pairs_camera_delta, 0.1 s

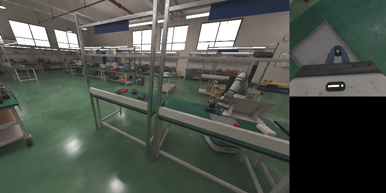R 873 199 1131, -37 92 14, -51 -33 79, 21. Base. Camera 1492, 3 -93 -37

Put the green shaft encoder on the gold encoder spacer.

position x=+17 y=-37 z=+36 rotation rx=+0.4 ry=+2.9 rz=+0.7 grip=-21 | base forward=+0 left=+0 turn_left=+0.0
